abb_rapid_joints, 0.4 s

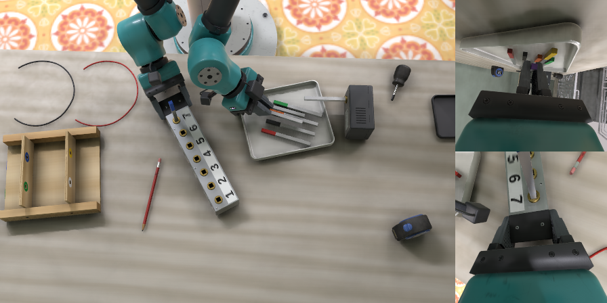R joints -13 51 115 5 -34 154, 671 -74 24, 73 34 -59, 42 -91 0, 60. L joints -16 57 101 -78 63 -32, 696 137 44, 24 62 -74, -93 36 0, 7. Camera 1185 68 1140, -33 -2 -94, 5 100 -3
T_ROB_R: MoveAbsJ [-12.6,51.5,115.2,4.8,-34.4,153.7], vmax, fine, tool0;
T_ROB_R: g_MoveTo 60.0;
T_ROB_L: MoveAbsJ [-16.3,57.5,101.3,-78.1,63.3,-32.0], vmax, fine, tool0;
T_ROB_L: g_MoveTo 7.2;

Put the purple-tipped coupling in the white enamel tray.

T_ROB_R: MoveAbsJ [-12.6,51.6,115.0,5.3,-34.3,153.4], vmax, fine, tool0;
T_ROB_R: g_MoveTo 49.9;
T_ROB_L: MoveAbsJ [-15.6,59.0,101.2,-79.6,62.8,-30.5], vmax, fine, tool0;
T_ROB_L: g_MoveTo 0.3;
